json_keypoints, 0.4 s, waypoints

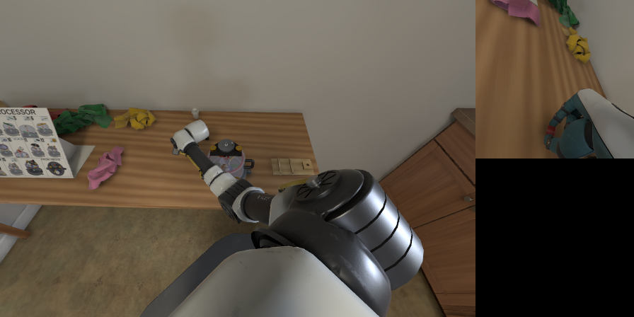R 606 -258 24, 2 -8 -100, 99 17 0, 4, tips 15 33 124, 16 60 126, 6 44 68, -10 42 60, -22 40 54. Base. Head -43 53. Camera 47 -54 690, 44 -41 -80, -68 -73 0
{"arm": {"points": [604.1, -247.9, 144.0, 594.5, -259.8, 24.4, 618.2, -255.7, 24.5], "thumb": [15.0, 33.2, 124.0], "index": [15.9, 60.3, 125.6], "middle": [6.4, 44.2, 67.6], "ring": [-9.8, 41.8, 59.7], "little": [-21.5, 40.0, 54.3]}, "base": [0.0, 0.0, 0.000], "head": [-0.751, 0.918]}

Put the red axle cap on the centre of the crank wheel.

{"arm": {"points": [598.0, -209.8, 135.6, 596.3, -257.0, 24.9, 616.0, -253.7, 25.0], "thumb": [15.1, 37.5, 122.9], "index": [15.8, 55.6, 124.0], "middle": [6.3, 44.2, 67.7], "ring": [-9.9, 41.9, 59.6], "little": [-20.9, 40.8, 53.5]}, "base": [-0.2, -0.1, 0.000], "head": [-0.749, 0.919]}
